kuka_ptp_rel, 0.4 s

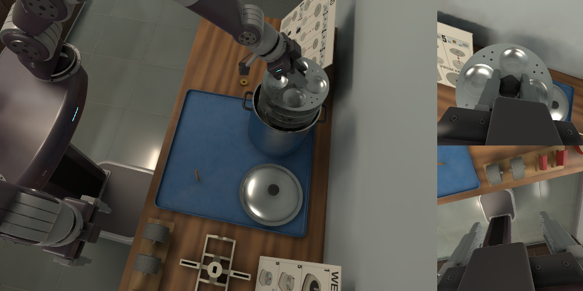R joints 2 -4 22 122 0 39 -2, 334 -195 341, 0 0 -100, 0 -100 0, 94. L joints 10 42 14 70 -2 11 2, 702 309 340, 67 13 -73, 19 -98 0, 33. Torso joints 831. Base. Camera 606 -194 971, -10 37 -92, 97 24 0

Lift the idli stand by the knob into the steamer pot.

L: PTP_REL {A1 0.06, A2 6.73, A3 4.53, A4 -2.84, A5 -4.11, A6 -8.42, A7 4.09}
L: GRIP(0.3)
